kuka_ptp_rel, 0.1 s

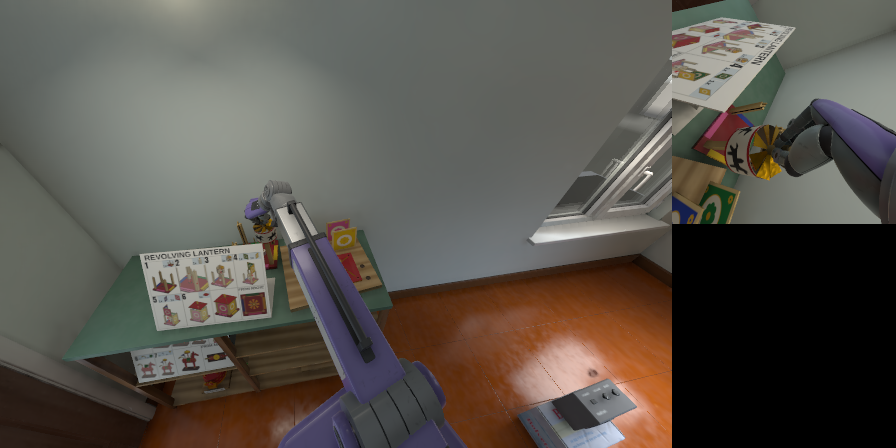R joints 5 101 107 23 -63 -76, 750 -7 300, 39 -27 -88, 54 84 -1, 2, tips 16 38 122, 21 50 119, 3 59 124, -13 48 120, -28 51 106. Torso joints 670. Base. Camera 27 124 860, 64 -42 -65, -55 -84 0

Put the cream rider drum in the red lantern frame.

PTP_REL {A1 -0.71, A2 0.04, A3 22.7, A4 -0.07, A5 -0.33, A6 0.07}
GRIP(0.0)
